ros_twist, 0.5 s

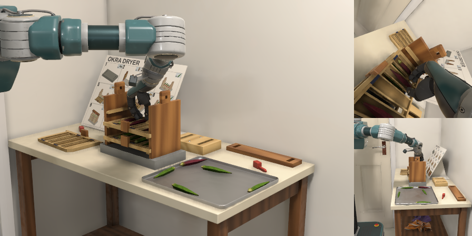R 555 -71 907, 25 -1 -97, -3 100 -2, 21, tips 15 29 124, 23 65 126, 7 65 126, -10 40 66, -22 40 58. Base. Camera -656 -1294 1342, 72 64 -25, 66 -75 0

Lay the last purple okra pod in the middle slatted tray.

twist: {linear: {x: 0.022, y: -0.049, z: 0.115}, angular: {x: 0.00, y: 0.09, z: -0.02}}
gripper: {position: 0.021}
thumb: {thumb_x: 0.000, thumb_y: 0.000, thumb_z: 0.000}
index: {index_x: 0.000, index_y: 0.000, index_z: 0.000}
middle: {middle_x: 0.000, middle_y: 0.000, middle_z: 0.000}
ring: {ring_x: 0.000, ring_y: 0.000, ring_z: 0.000}
little: {little_x: 0.000, little_y: -0.001, little_z: 0.003}
cmd_vel: {linear: {x: 0.000, y: 0.000}, angular: {z: 0.000}}
